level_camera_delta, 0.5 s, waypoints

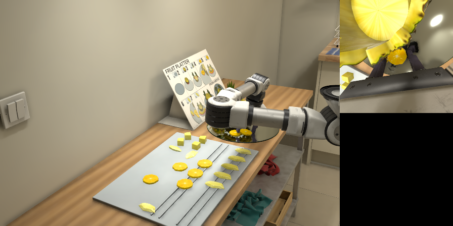R 298 694 1418, -18 98 11, 98 16 14, 58. Base. Camera 718, -2 39 92, 100 4 0

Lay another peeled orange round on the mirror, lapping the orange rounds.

R491474489500501500500 B500500500
